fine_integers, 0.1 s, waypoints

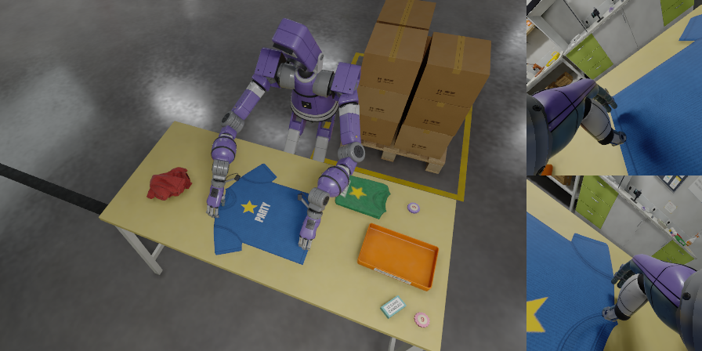R 707 -207 47, 0 0 -100, 100 0 0, 51, tips 15 14 124, 21 80 125, 4 80 125, -12 81 122. L 707 218 48, 0 0 -100, -100 0 0, 51, tips 15 -14 124, 21 -80 125, 4 -80 125, -12 -81 122. Base. Camera 1370 368 1432, -53 -27 -80, -38 92 -5
70659,-20732,4724,22204,22207,8,5102,1525,1408,12438,2132,8014,12543,422,8007,12527,-1222,8094,12160,70712,21837,4789,22201,-22202,-28,5120,1481,-1414,12442,2130,-8035,12546,426,-8032,12523,-1222,-8090,12153,0,0,0

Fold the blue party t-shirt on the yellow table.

70751,-20692,4318,22205,22208,18,5177,1535,1279,12435,2080,8047,12520,421,8010,12533,-1227,8046,12158,70816,21872,4398,22203,-22208,-27,5190,1450,-1293,12439,2078,-8060,12521,424,-8025,12529,-1226,-8043,12150,-13,19,1
